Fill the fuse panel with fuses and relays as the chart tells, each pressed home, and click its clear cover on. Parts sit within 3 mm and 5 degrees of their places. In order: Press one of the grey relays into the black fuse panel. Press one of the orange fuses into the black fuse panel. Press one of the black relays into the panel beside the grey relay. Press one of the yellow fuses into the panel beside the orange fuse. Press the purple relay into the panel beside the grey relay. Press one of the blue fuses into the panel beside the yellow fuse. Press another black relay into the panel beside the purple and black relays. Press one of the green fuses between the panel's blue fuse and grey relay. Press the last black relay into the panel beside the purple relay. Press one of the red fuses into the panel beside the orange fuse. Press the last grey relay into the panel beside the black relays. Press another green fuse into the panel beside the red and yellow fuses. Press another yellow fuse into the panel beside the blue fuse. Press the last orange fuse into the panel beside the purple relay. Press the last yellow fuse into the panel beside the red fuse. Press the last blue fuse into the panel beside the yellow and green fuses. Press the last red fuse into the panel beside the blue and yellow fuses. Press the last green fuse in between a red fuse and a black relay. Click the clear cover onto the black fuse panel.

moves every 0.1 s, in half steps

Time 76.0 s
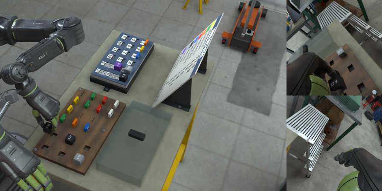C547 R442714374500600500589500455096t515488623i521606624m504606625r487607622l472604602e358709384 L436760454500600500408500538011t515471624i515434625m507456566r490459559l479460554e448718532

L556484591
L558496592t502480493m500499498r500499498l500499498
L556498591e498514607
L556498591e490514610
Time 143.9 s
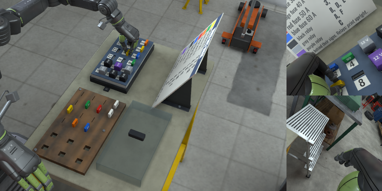C547 R442713374500600500589500455096t515488623i521606624m504606625r487607622l472604602e359709384 L501772568501600499406501534000t515463623i516446626m507455563r490457556l478458551e414737615

Lt503473488i506529485
L497500501t501491497i502510496
L497496501t500501500i500499500
L497492501t500503500i500497500
L498484499t500505500i499496500
L495468496t500510500i499489499m500501505r500502503l501502502
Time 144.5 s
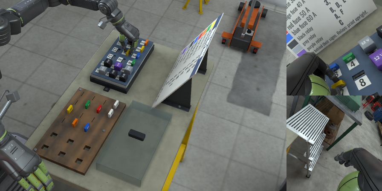C547 R442713374500600500589500455096t515488623i521606624m504606625r487607622l472604602e359709384 L502771568501600499406501534002t515466624i516442626m507455563r490457556l478458551e414737615

L492456488t500508500i499491499m500501504r500501503l500501503
L481456462t500503500i499494499m500501508r500502507l501502506
L468466435r500500504
L459480419i500501500m499499504r500500504l500500503
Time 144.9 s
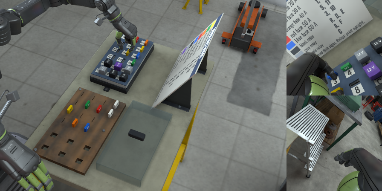C547 R442713374500600500589500455096t515488623i521606624m504606625r487607622l472604602e359709384 L498763560501600499406501535012t515473624i515434625m507457570r490459562l479461557e417736613

Re502500501 L454490410t500499501m499500502r500500502l500500502e521494485
L452494405500502500500m500500502r500500502
L450494404m500500502
L451498407m500500502r500501501l501500501
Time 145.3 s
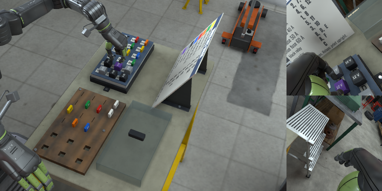C547 R442713374500600500589500455096t515488623i521606624m504606625r487607622l472604602e359709384 L488762540501600500406501535011t515472625i515435625m506457573r490459564l478461559e422736609

L451498407r500501501
L450498404499502502500
L452498405r500500501e550494445
L453498408500502500500r500500501e548486440
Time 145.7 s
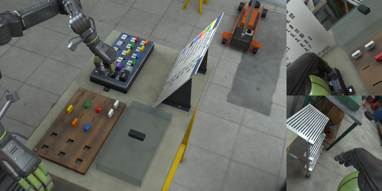C547 R442713374500600500589500455096t515488623i521606624m504606625r487607622l472604602e359709384 L477762519500600500407500536011t515472625i515435625m506457574r490460566l479461559e433735599

L453498408e550490430
L451498407e550496425
L451498407e546492417
L451498407500502500500e541486409
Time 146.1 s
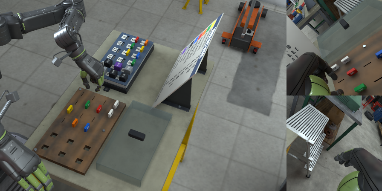C547 R442713374500600500589500455096t515488623i521606624m504606625r487607622l472604602e359709384 L467762498500600500407500537011t515472625i515435625m506457574r490460566l479461559e443733582

L451498407
L453502408
L455512413
L464528434
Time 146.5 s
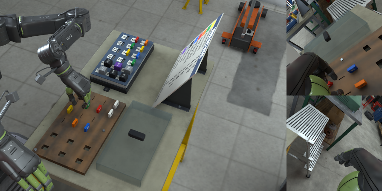C547 R442714374500600500589500455096t515488623i521606624m504606625r487607622l472604602e359709384 L457763478500600500407500537011t515472625i515435625m506457574r490460566l479461559e450731561

L476538458500502500500
L490536483
L496526499
L499512504
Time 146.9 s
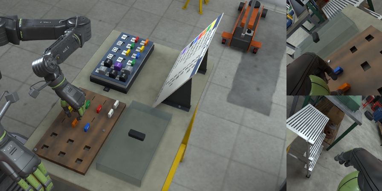C547 R442714374500600500589500455096t515488623i521606624m504606625r487607622l472604602e359709384 L454771472500600501407500538011t515472625i515435625m506457574r490460566l479461559e451735555

L499502502
hold
hold
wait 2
L500498504
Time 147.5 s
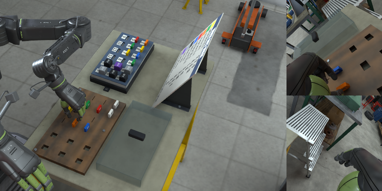C547 R442714374500600500589500455096t515488623i521606624m504606625r487607622l472604602e359709384 L454771472500600500407500538011t515472625i515435625m506457574r490460566l479461559e451735555

L500500504
hold
hold
hold
L499514504t500494499i500504500
